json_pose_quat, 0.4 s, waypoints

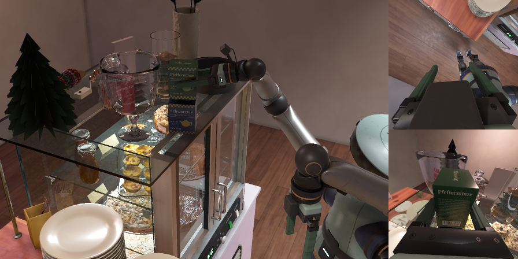R 526 -361 1609, 92 -32 -21, -33 -94 0, 61. L 382 232 1453, 0 0 -100, 0 -100 0, 80. Camera 785 921 2199, -20 -84 -51, -97 22 1
{"right": {"position": [0.526, -0.361, 1.609], "rotation": [0.106, 0.768, -0.131, 0.619], "gripper": 0.061}, "left": {"position": [0.382, 0.232, 1.453], "rotation": [0.001, 1.000, 0.001, 0.001], "gripper": 0.080}}

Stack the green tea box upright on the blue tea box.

{"right": {"position": [0.527, -0.362, 1.595], "gripper": 0.060}}
